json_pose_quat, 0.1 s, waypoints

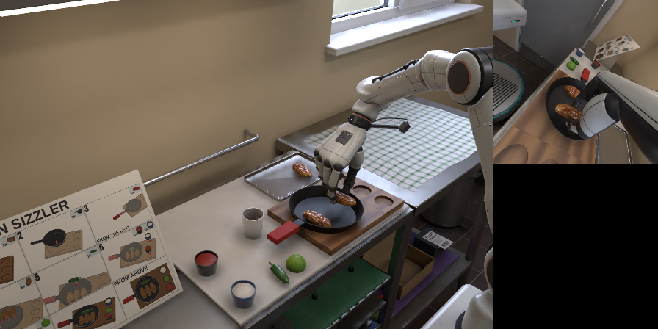R 574 -152 80, 0 1 -100, 0 100 1, 15, tips 22 41 176, 23 91 178, 9 64 89, -15 61 80, -31 59 73. Base. Camera -54 759 798, 64 -58 -50, -67 -75 0
{"arm": {"position": [0.574, -0.152, 0.080], "rotation": [0.000, 0.002, 1.000, 0.007], "gripper": 0.015, "thumb": [0.022, 0.041, 0.176], "index": [0.023, 0.091, 0.178], "middle": [0.009, 0.064, 0.089], "ring": [-0.015, 0.061, 0.080], "little": [-0.031, 0.059, 0.073]}, "base": [0.000, 0.000, 0.000]}

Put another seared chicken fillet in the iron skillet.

{"arm": {"position": [0.576, -0.149, 0.064], "rotation": [-0.007, 0.055, 0.998, 0.003], "gripper": 0.001, "thumb": [0.025, 0.070, 0.166], "index": [0.027, 0.062, 0.168], "ring": [-0.014, 0.060, 0.079], "little": [-0.030, 0.059, 0.073]}}
